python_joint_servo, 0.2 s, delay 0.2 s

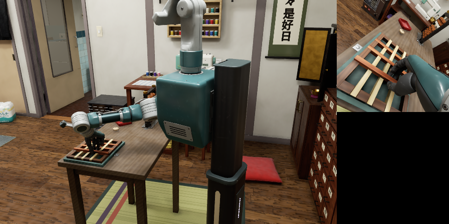R joints 59 2 -73 66 25 -112 123, 589 15 794, 1 0 -100, 35 -94 0, 8, tips 14 36 124, 24 59 125, 6 59 125, -10 43 56, -22 42 51. Torso joints 666. Base. Camera -408 782 1440, 54 -76 -35, -82 -57 -2
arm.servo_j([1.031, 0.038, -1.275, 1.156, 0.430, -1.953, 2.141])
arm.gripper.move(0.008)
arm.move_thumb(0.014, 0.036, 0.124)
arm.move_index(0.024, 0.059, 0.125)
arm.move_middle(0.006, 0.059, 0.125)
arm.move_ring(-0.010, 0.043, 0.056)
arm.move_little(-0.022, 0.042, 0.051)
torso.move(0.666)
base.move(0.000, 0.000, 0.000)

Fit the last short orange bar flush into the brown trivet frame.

arm.servo_j([1.025, 0.036, -1.278, 1.145, 0.427, -1.942, 2.141])
arm.gripper.move(0.000)
arm.move_thumb(0.015, 0.044, 0.122)
arm.move_index(0.023, 0.055, 0.124)
arm.move_middle(0.006, 0.055, 0.123)
arm.move_ring(-0.010, 0.043, 0.055)
arm.move_little(-0.021, 0.041, 0.051)
